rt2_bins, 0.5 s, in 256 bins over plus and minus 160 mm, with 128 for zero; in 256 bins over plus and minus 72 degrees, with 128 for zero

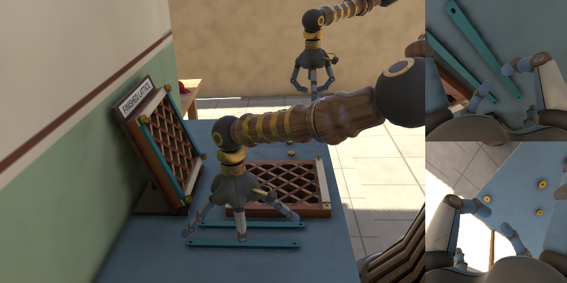R 388 -397 169, 0 0 -100, 100 -3 0, 32, tips 0 -26 162, 146 0 158, 0 26 163, -146 0 158. L 632 359 50, -3 -1 -100, -19 98 0, 35, tips 0 28 163, 146 0 157, 0 -27 163, -143 0 161. Base. Camera 527 1216 713, 16 -89 -42, -99 -14 -9

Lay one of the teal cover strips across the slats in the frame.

0 128 128 128 128 128 128 212 128 128 128 128 128 128 128 128 128 128 128 128 128 128 106 129 128 128 213 128 125 126 128 128 128 128 128 128 128 128 128 128 128 128
